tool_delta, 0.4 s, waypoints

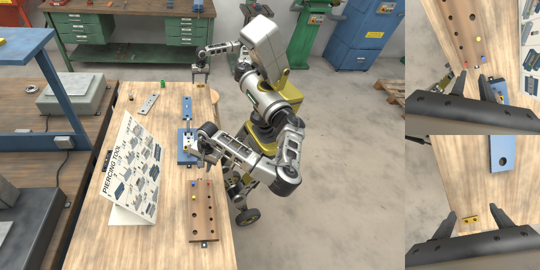R 25 831 1288, -1 100 -1, -99 -1 -16, 76. L 47 745 518, 0 100 -1, -90 0 44, 29. Base. Camera 921, 4 73 69, 100 -5 0

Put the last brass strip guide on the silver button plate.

R422474547500499498500 L500500500 B500500500
